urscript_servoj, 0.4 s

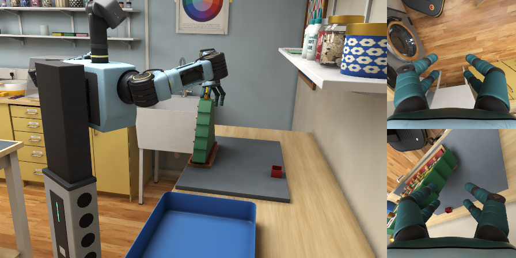R joints 107 25 -99 75 98 -104 55, 533 -165 1103, -4 -25 -97, 99 -11 -2, 47, tips 18 -32 131, 19 32 131, -19 32 131, -19 -32 131. L joints 122 105 -103 131 96 -109 -45, 303 400 1081, -1 0 -100, -30 95 0, 50, tips 19 33 131, 19 -33 131, -19 -33 131, -19 33 131. Torso joints 742. Base. Camera -579 -1038 1417, 71 64 -30, 67 -74 2
servoj([1.8622, 0.4288, -1.7362, 1.3099, 1.7022, -1.8151, 0.9529]) # right
rq_move(147) # right
set_thumb([0.018, -0.032, 0.131]) # right
set_index([0.019, 0.032, 0.131]) # right
set_middle([-0.019, 0.032, 0.131]) # right
set_ring([-0.019, -0.032, 0.131]) # right
servoj([2.1238, 1.8364, -1.7916, 2.2929, 1.6759, -1.9035, -0.7782]) # left
rq_move(142) # left
set_thumb([0.019, 0.033, 0.131]) # left
set_index([0.019, -0.033, 0.131]) # left
set_middle([-0.019, -0.033, 0.131]) # left
set_ring([-0.019, 0.033, 0.131]) # left
set_torso([0.742])
set_base([0.000, 0.000, 0.0000])

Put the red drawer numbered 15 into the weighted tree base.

servoj([1.8352, 0.6342, -1.8227, 1.2042, 1.6740, -1.7799, 1.0221]) # right
rq_move(146) # right
servoj([2.1232, 1.8382, -1.7922, 2.2925, 1.6751, -1.9032, -0.7804]) # left
rq_move(144) # left
